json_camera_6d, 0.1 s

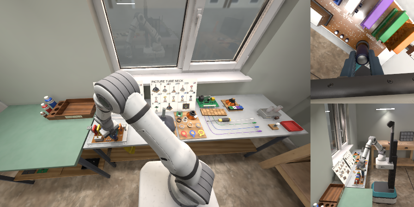R -299 233 750, -1 69 72, 66 -54 53, 23. Base. Camera 771, 0 -69 -72
{"arm": {"position": [-0.299, 0.233, 0.750], "rotation": [-0.754, -0.478, 0.451, 0.657, -0.540, 0.526], "gripper": 0.023}, "base": [0.000, 0.000, 0.000]}

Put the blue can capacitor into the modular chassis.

{"arm": {"position": [-0.299, 0.236, 0.754], "rotation": [-0.754, -0.478, 0.451, 0.657, -0.541, 0.526], "gripper": 0.000}, "base": [0.000, 0.000, 0.000]}
